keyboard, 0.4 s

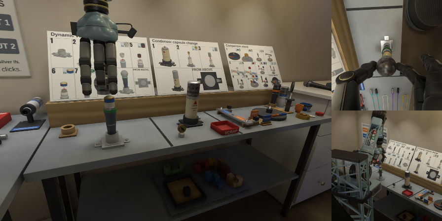R -184 83 490, 0 100 0, 28 0 -96, 45, tips 0 -36 176, 30 94 176, 0 32 178, -30 95 176. Camera 293, 1 33 95, 100 -3 0

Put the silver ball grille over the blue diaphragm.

> d5 f5 w2 x15
